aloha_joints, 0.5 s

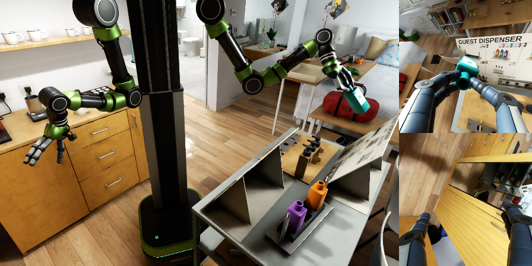R joints 47 -18 132 -12 -112 -21, 301 -481 198, 45 -45 -77, 74 -29 61, 126, tips 0 -75 146, 12 74 147, -12 74 147. L joints 72 27 103 41 -110 56, 348 777 368, 34 62 -70, 60 -72 -35, 13, tips 0 14 144, 12 -16 146, -12 -16 146. Torso joints 813. Base. Camera 1115 -113 744, -82 23 -53, 27 96 0
[1.264, 0.472, 1.803, 0.708, -1.914, 0.986, 0.10, 0.000, 0.014, 0.144, 0.012, -0.016, 0.146, -0.012, -0.016, 0.146, 0.814, -0.308, 2.303, -0.217, -1.959, -0.362, 1.00, 0.000, -0.075, 0.146, 0.012, 0.074, 0.147, -0.012, 0.074, 0.147, 0.813, 0.000, 0.000, 0.000]

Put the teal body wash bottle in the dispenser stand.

[0.922, 0.328, 2.029, 0.166, -1.957, 0.216, 0.00, 0.000, -0.004, 0.135, 0.012, 0.002, 0.139, -0.012, 0.000, 0.140, 0.814, -0.309, 2.304, -0.217, -1.959, -0.361, 1.00, 0.000, -0.075, 0.146, 0.012, 0.074, 0.147, -0.012, 0.074, 0.147, 0.813, 0.000, 0.000, 0.000]
